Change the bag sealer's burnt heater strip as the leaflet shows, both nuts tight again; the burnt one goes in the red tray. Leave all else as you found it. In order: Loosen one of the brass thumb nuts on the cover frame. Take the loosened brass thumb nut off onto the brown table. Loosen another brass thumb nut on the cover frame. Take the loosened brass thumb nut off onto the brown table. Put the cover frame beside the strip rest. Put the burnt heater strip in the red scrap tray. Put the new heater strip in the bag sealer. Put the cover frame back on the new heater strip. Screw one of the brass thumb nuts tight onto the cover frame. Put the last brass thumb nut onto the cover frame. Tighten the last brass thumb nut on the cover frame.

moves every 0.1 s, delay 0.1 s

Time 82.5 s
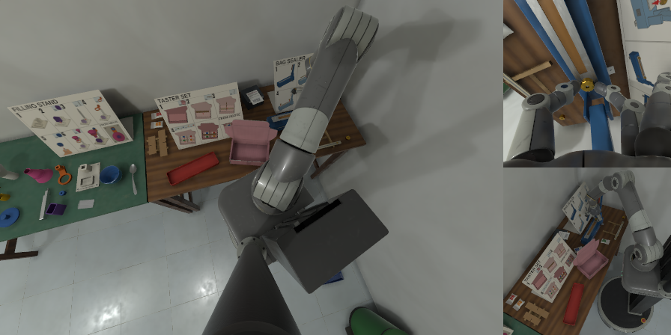C569 R586704427520598495526500597022t500477675i530621661m500522677r470620661e556567361

R499499499500497500500t500507498i500498501m500490497r500496503
R500500498500469500500t500511496i500494505m500485494r500492506
R500500498500451500500i500494505
R499499498500445500500t500510497i500495504m500484495r500492506e522488480
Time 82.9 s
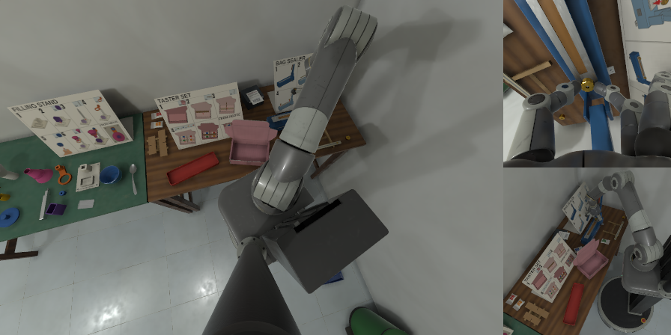C569 R586704427521598501497500600020t500478675i530614666m500521677r470616664e557566359

R500499498500445500500i500495503r500492505
R500499498500449500500i500496503r500492505
R499500498500455500500t500509497i500497502m500484494r500492505
R499500498500472500500t500508497i500496503m500486495r500492505
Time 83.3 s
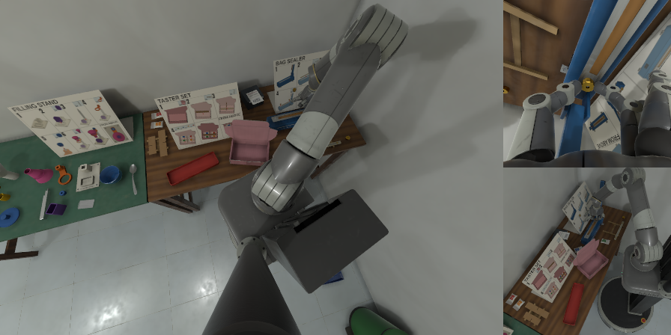C569 R586704427515598515427500568020t500478675i530609669m500521678r470607670e569564350

R499500499500490501500t500507498i500498501m500488496r500492504
R499500499m500489496r500492504
Rt500506498r500493503
Rt500505498i500499501m500492497r500497502
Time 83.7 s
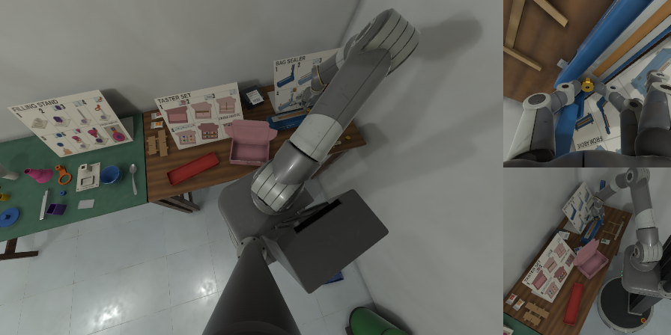C569 R586704427513598517421500561020t500478675i530607671m500521678r470597675e571564349

R499500499500501500500t500502499i500499501m500497499r500501500
R499500499500503500500t500499500m500501500r500504498
R498500499500519500500t500498500m500502500
R498500500500537500500t500497500m500503500
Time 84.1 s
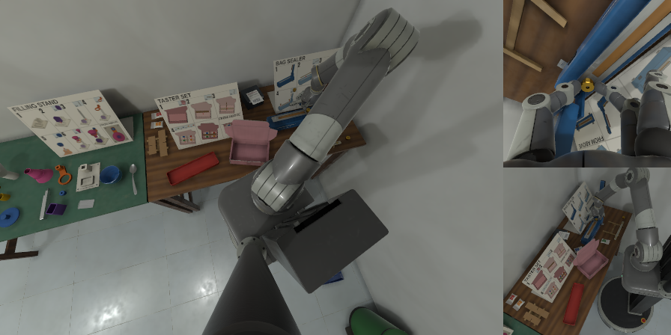C569 R586704427514598516425500566023t500477675i530606671m500523678r470598674e570564349

R498500502500547500500e474503520
R500500502499553500500
R501500501499555500500t500501500i500519485m500499500r500525484
R500499503500556499500t500505499i500517487m500493498r500522486
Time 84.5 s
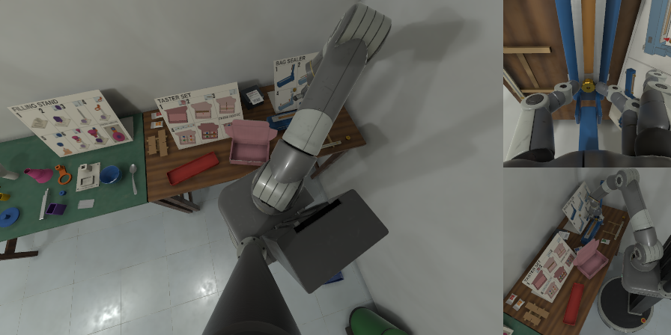C569 R586704427520598500501500600027t500474676i530609669m500525678r470606671e557566359

R500499502500543499500t500509498i500510492m500486496r500510494
R500500501500519500500t500511496i500498502m500483494r500493505e499507505
R500500499500490500500i500492506m500485495r500492506
R500499498500463500500t500510497i500492506m500485495r500492506
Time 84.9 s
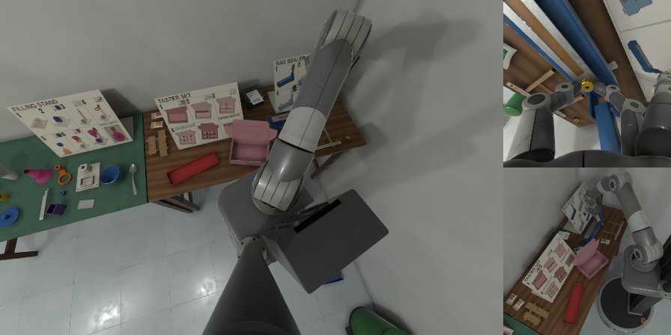C569 R586704427520598494532500595020t500478675i530616664m500521677r470613666e555569362

R500499497500447500500i500492506r500492505
R500499497500443500500i500492505r500492505
R500500498500444500500m500484494r500494504e527492478
R500500498500448500500i500497502r500494503
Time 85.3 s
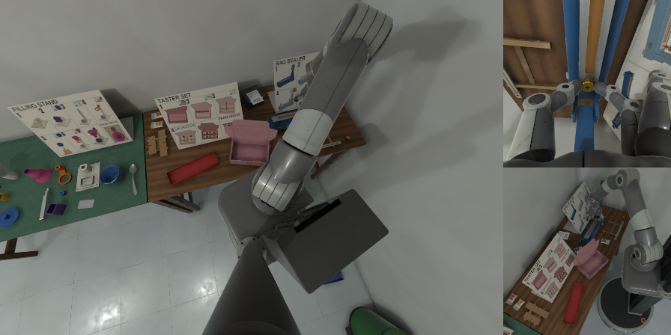C569 R586704427518598510450500587020t500478675i530606671m500522677r470605672e563564354

R500500498500457500500t500506498i500499501m500488496r500497502
R500500498500476501500t500502499i500501500m500497499r500501499
R499500499500497501500t500499500m500501500r500504498
R498500500500522500500t500498500i500501499m500502500
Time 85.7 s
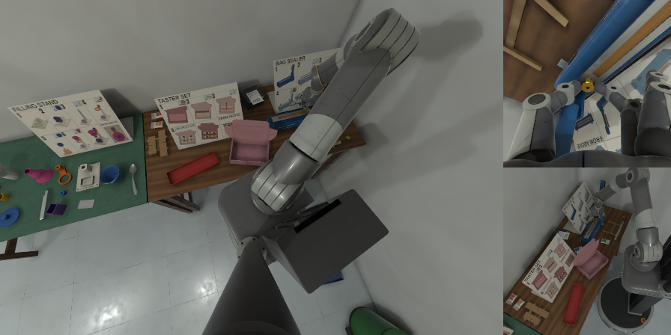C569 R586704427513598516421500562022t500477675i530607671m500523678r470603673e570564349

R498500501500540500500t500498500m500502500
R499500502500549500500e474503520
R500500502500554500500t500500501i500512491m500500501r500512492
R500499502500557500500t500501500i500522483m500499500r500519486
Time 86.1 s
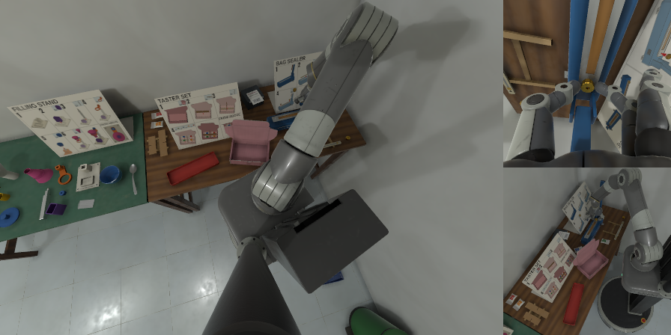C569 R586705427520598504483499598026t500476675i530604673m500525678r470608670e559565357

R500499502499556500500t500505499i500519486m500491498r500513490
R500500501499539500500t500510497i500509493m500484495r500503498e492513512
Rt500511496i500498501m500483494r500494504
R500500499500484499500t500512496i500492506m500484494r500493505
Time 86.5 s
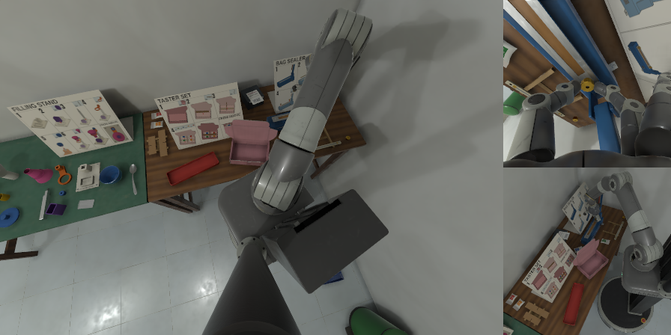C569 R586704427519598492539500592021t500478675i530618663m500522677r470617664e554569362

R499500498500458499500i500492506r500492506
R499500498500446500500t500511497i500492505m500485495r500492505
R500500498500443501500t500510497i500492505r500492505e525489478
R499500497500446501500i500493504
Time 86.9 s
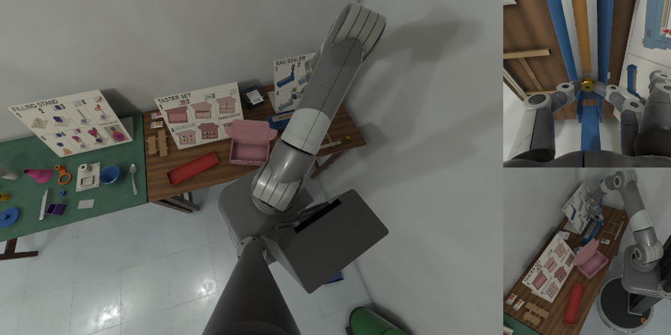C569 R586704427520598507465500594020t500478675i530607670m500522677r470607671e561564356

R500500498500450500500t500509497i500492504m500486495r500494503
R500500498500460500500t500505498i500497502m500491497r500497502
R499500498500480501500t500501500i500503498m500498500r500501499
R499500499500503501500t500499500i500505497m500501500r500504498
